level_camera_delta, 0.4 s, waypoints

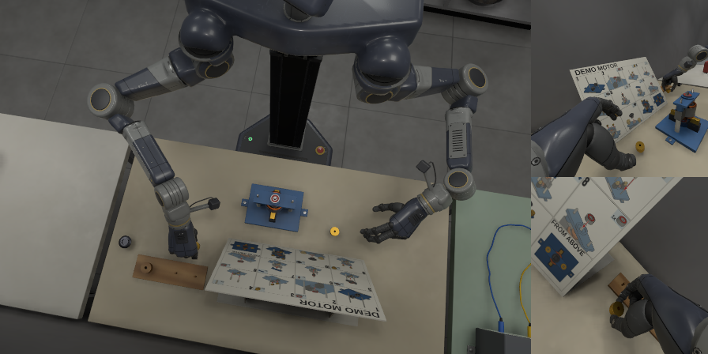R -220 1102 101, 0 100 0, 9 0 -100, 10, tips 15 31 124, 16 67 125, 6 44 63, -10 41 57, -22 41 51. L 284 997 158, -62 78 5, 48 32 82, 72, tips 15 -3 125, 23 -90 125, 6 -90 126, -10 -41 66, -21 -39 60. Base. Camera 2010, -1 96 27, 100 1 0

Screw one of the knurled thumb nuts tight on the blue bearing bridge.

R600402568500496500490t501513496i502487496m500500500r500502499l501499500 L500500500t500501500m500500500r500500500l500500500 B500500500
